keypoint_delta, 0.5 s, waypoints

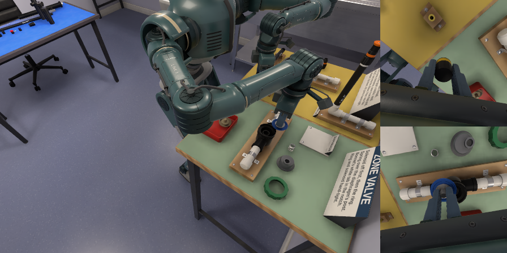R 265 516 433, 1 100 -1, -57 0 -82, 11. L 248 526 672, 0 100 0, -7 0 -100, 29. Base. Camera 638, -4 77 63, 100 6 0

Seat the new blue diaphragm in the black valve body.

R467506499492501492504501509 L500499500502501529498501471
